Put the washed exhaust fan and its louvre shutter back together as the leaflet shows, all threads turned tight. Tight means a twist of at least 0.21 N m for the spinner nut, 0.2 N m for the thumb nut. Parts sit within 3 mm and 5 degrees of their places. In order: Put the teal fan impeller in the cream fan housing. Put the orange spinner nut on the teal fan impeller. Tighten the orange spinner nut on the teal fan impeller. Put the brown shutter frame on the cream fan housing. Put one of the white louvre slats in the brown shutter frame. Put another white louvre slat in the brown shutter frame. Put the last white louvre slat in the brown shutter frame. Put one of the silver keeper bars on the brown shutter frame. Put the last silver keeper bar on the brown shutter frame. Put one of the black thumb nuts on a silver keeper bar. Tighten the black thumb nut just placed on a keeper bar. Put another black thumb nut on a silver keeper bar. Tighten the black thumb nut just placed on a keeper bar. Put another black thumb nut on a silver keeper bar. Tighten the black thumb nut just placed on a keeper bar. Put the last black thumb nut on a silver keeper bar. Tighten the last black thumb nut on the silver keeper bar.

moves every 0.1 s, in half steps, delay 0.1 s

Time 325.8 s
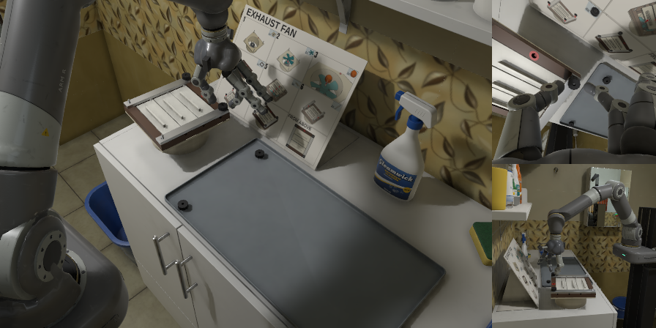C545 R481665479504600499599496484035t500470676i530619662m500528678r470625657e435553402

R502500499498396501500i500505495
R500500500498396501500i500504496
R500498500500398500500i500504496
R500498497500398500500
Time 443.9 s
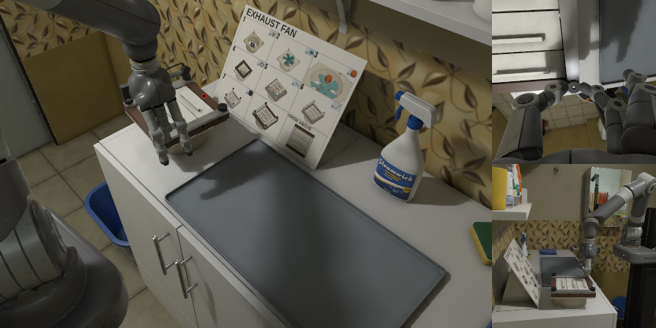C545 R444669451503600494546493411018t500478675i530594676m500520677r470594676e392545390

hold
hold
R502500499500514500500
R502500499500526500500
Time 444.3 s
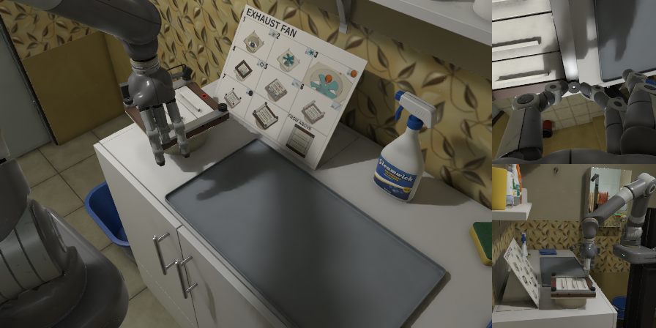C545 R444669451502600493540493409018t500478675i530594676m500520677r470594676e392545390

R502500499500528500500
R502500499500526500500
R502500499500518500500
hold
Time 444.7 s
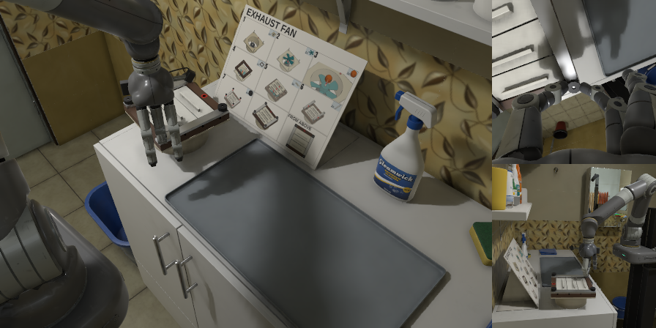C545 R444669451501600493524493403019t500478675i530594676m500520677r470594676e390547391

hold
R502502499500512500500
R502500499499522498500
R502500499499526498500
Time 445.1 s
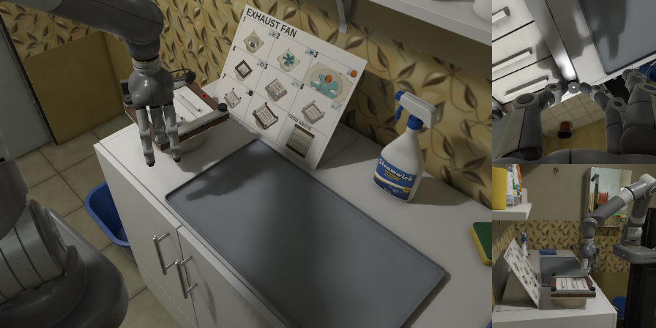C545 R444669451501600493517493402019t500478675i530594676m500520677r470594676e389547392

R502502499500524500500
R502500499500516500500
hold
hold
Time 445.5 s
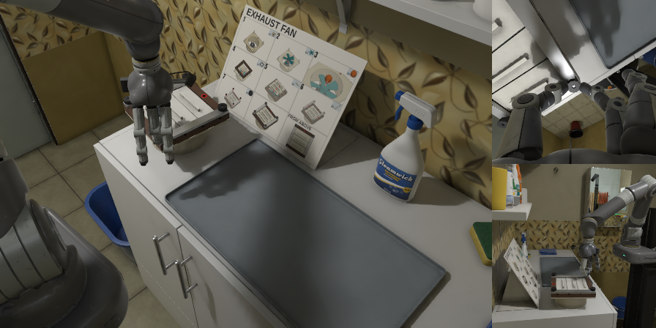C545 R444669451500600493506493400018t500478675i530594676m500520677r470594676e388548393

Rt500516494m500474489
Rt500506498m500491497
Rt500499500m500501500
Rt500498500m500502500
Rt500497500m500503500
Rt500497500
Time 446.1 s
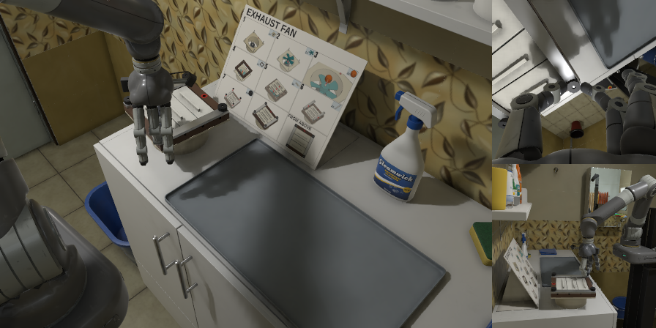C545 R444669451500600493506493400024t500475675i530594676m500522678r470594676e388548393

Rm500502500
hold
R500500500500498500500t500498500i500507497m500504500r500507497
R500500500501486502500t500498500i500518490r500518490
R500500500501476502500t500498500i500520489r500520489
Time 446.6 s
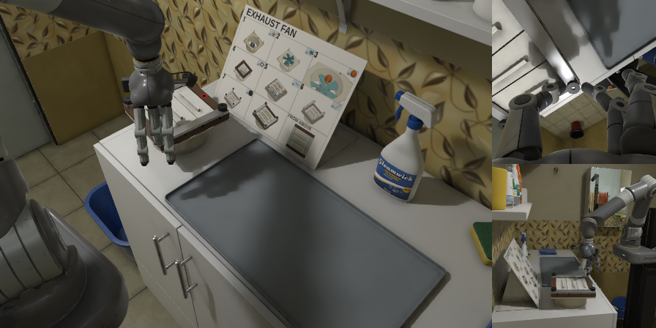C545 R444669451500600493508493401030t500472675i530597675m500525678r470597675e389548392

R499498498502470499500i500519488m500502500r500519488
R499498498502466499500t500499500i500514489r500514489
R497498500501464502500i500509492r500510492
R500500500501464502500i500506495
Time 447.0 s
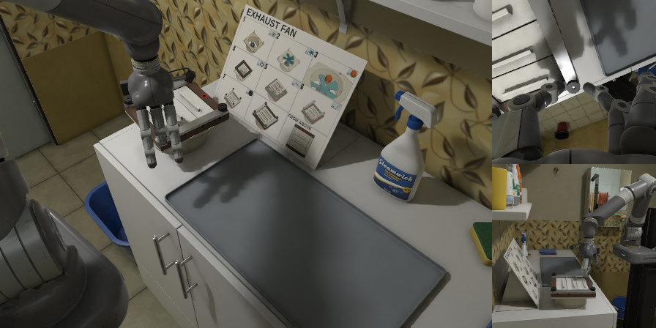C545 R444669450502600494531494405034t500471675i530619661m500528678r470619661e391545390

R500498500500466500500i500504497
R500498500500466500500r500501499
R500498500500466500500
R502500499500466500500
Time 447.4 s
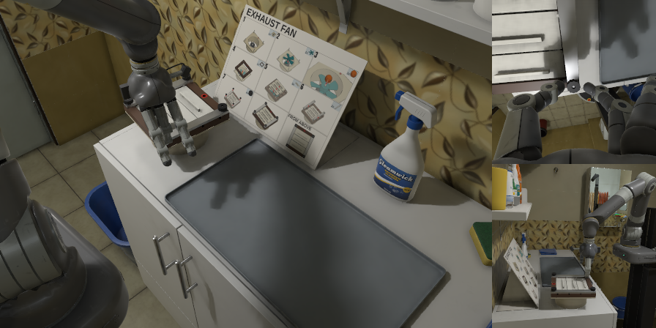C545 R444669451503600495556494417034t500470675i530625657m500528678r470624658e394543388

R500500500500466500500
R500498500500466500500r500502498
R499498498500466500500
R500498497502466499500
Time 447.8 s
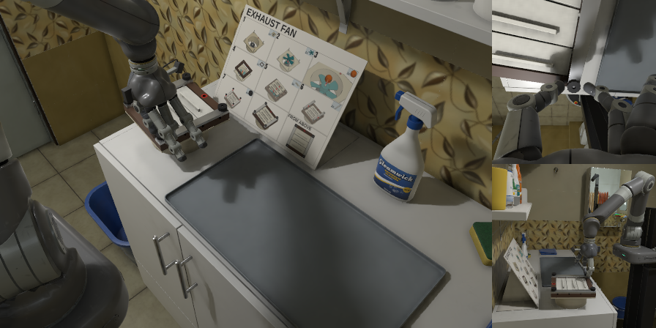C545 R444669451504600496576494435034t500470675i530625657m500528678r470623659e397541387

R499500498500466500500r500503497
R500498500500466500500
R501498502500470500500
R500500500499474498500
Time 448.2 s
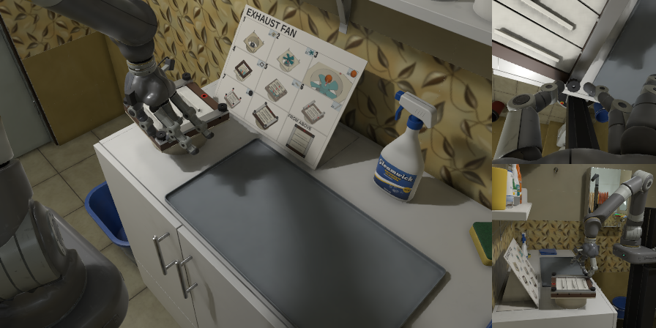C545 R444668451506600497590494457034t500470675i530625657m500528678r470622659e400539385

R499500498499478498500
R497498500500484500500
R500498500500492500500
hold
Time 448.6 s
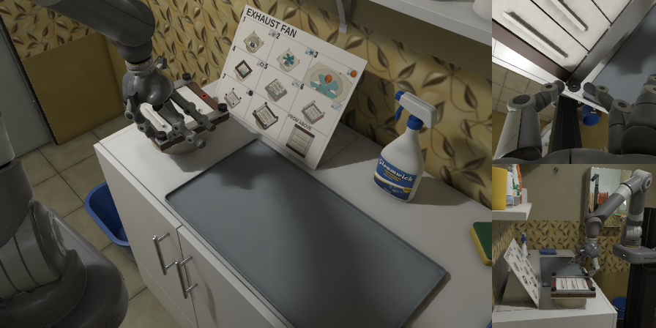C545 R444668450507600498595493471034t500470675i530625657m500528678r470622659e401539384

R500500500500500500500
hold
R502500499
R503504500
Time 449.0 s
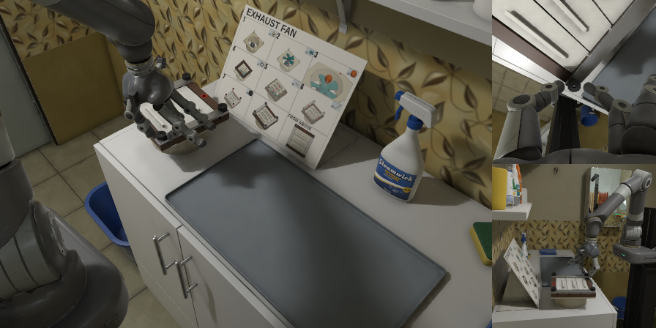C545 R444668450507600498595493471034t500470675i530625657m500528678r470622659e401539384

R501506502t500503500m500496500r500502498
Rt500504500
Rm500496500
Rt500504500m500495500r500503497
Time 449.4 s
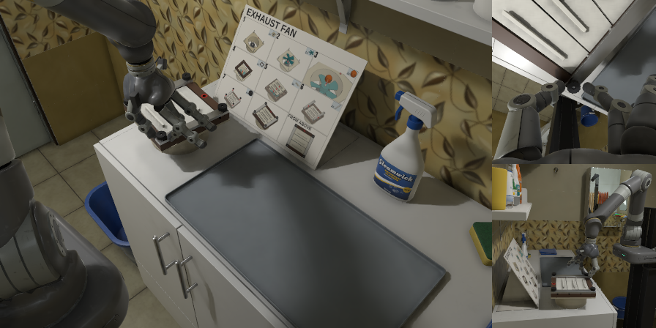C545 R444669451507600498595493471030t500472675i530625657m500526678r470622660e401539385

Rt500504500
Rt500504500m500496500
Rt500499500m500499500
Rt500507498i500498501m500487496r500502498
Rt500515494i500495504m500475489r500499501
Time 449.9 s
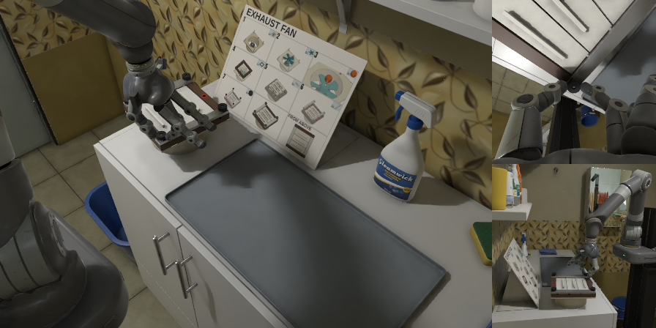C545 R444669451507600498595493471023t500475676i530625657m500522678r470621661e401539385

Rt500523490i500492507m500465482r500495504
Ri500492506m500467483r500493506
R500500500t500523491i500494504m500466483r500492506
R500502500501502502500t500522491i500494504r500493505
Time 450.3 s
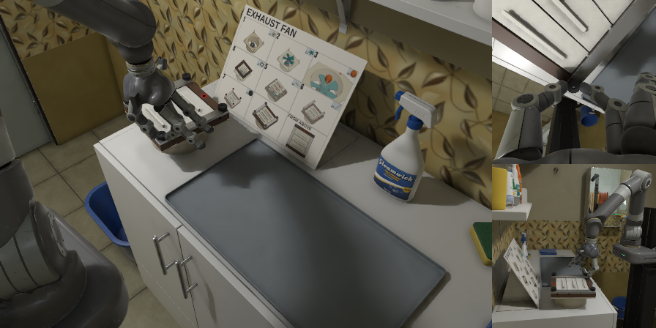C545 R444669451507600498595493471019t500477675i530615665m500520678r470616664e401539385

R501502502501514502500i500493505r500495503
R501502502500528500500i500492505
R501500502500534500500
R501500502500536500500i500499501r500503498
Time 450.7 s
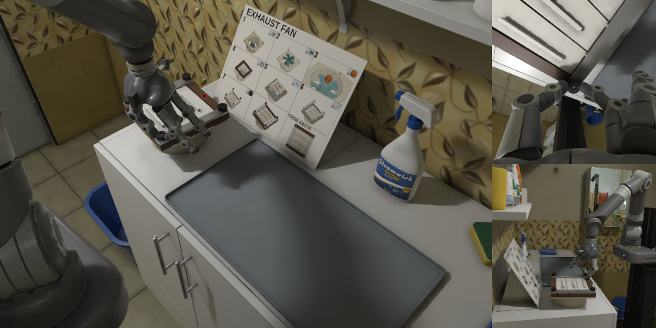C545 R444669451506600497592493461019t500478675i530607671m500520677r470605672e400540386

R501500502500538500500i500498501
R501500502500534500500e482510509
R503500503502520499500i500500499
R503500503502508499500i500499500
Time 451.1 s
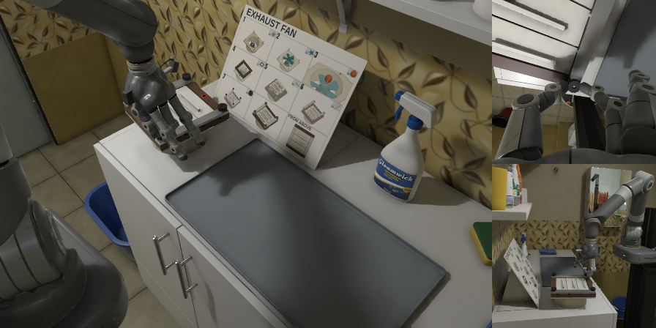C545 R444669451505600495577493437018t500478675i530602674m500520677r470604673e396542387

Ri500498501
Ri500495503
R503500500500504500500
R503500500500516500500
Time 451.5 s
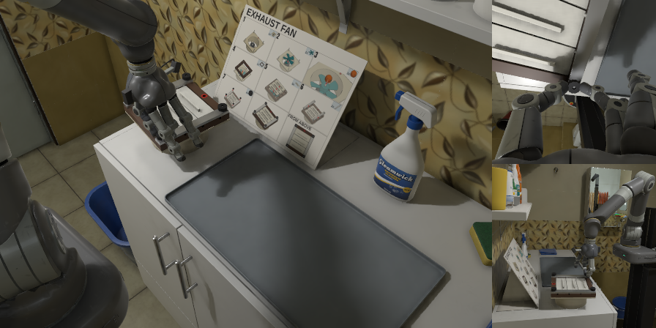C545 R444669451506600496576493436018t500478675i530600674m500520677r470604673e396542387

R501500502500528500500
R501500502500532500500
R501500502500534500500
R503500500500536500500
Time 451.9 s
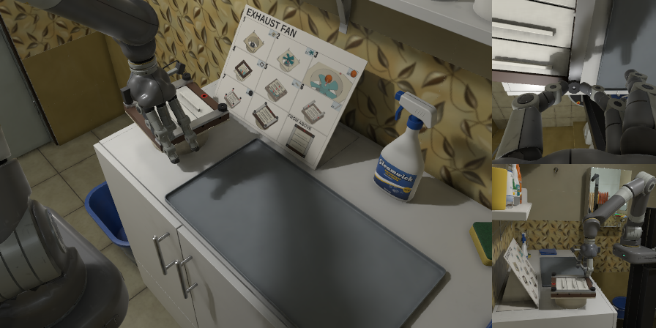C545 R444669451504600495562493422018t500478675i530598676m500520677r470604673e394544389

R502500499500534500500
R497500497500522500500
hold
hold
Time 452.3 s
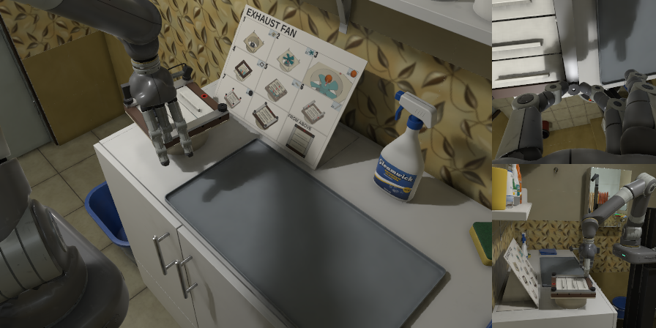C545 R445669451504600494546493411018t500478675i530598676m500519677r470604673e392545390

hold
R499500498498512501500
R499500498498524501500
R499500498500528500500
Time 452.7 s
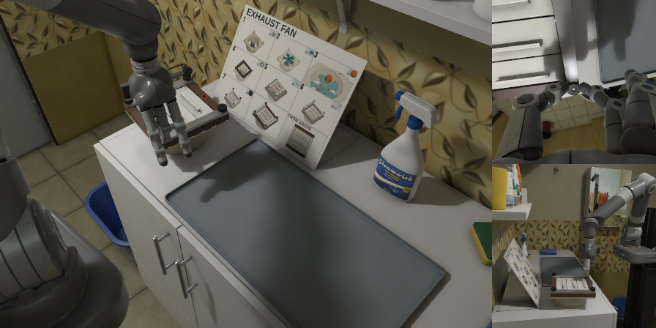C545 R445669451503600494543493410017t500478675i530598676m500519677r470604673e392545391

R496500498500528500500
R496500498500528500500
R499500498500526500500
R496500498501516502500
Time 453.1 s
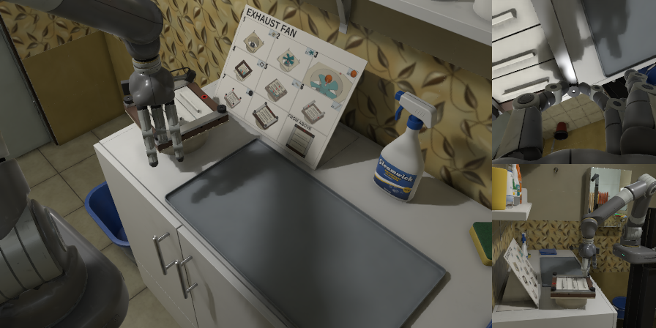C545 R445669451502600493521493402012t500480674i530598676m500516676r470604673e389547392

hold
hold
hold
Rt500510496m500484493r500502499
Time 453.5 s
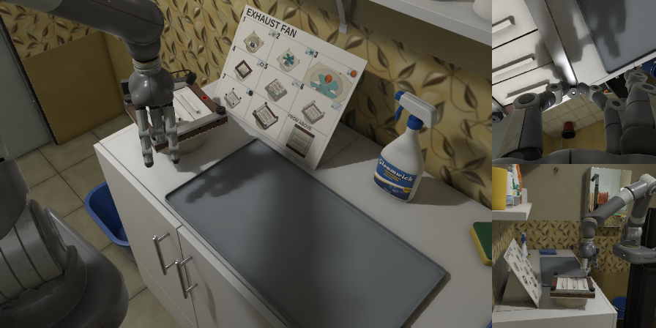C545 R444669451501600494517494402012t500480674i530598676m500515676r470604673e390547392

Rt500499500m500499500r500501500
Rt500498500m500501500
Rt500497500m500503500
R500502500497502500500t500496500m500504500
Rt500494500i500508496m500507500r500506496
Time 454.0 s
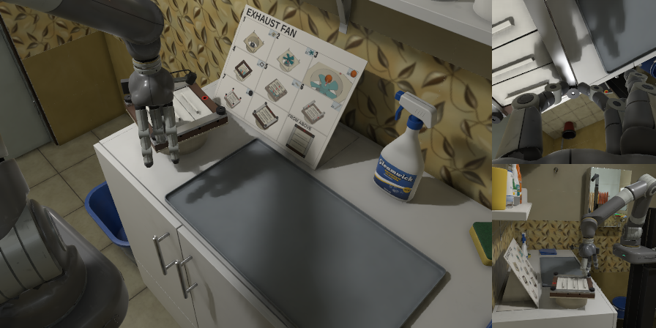C545 R444669451501600494516494402016t500478674i530598676m500518677r470604673e389547392

Rt500492501i500515491m500507501r500508495
Rt500491502i500514491m500506501r500514490
Rt500492502i500511492r500511492
Rt500497501i500511491r500513489
